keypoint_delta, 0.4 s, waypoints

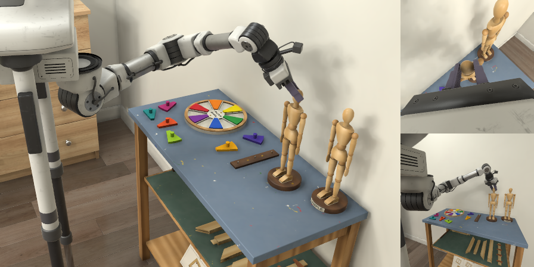R 310 676 1307, 65 76 0, -1 0 -100, 29. Base. Camera 993, 2 53 85, 100 -4 0

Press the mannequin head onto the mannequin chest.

R501499500498502512498502488 B500500500
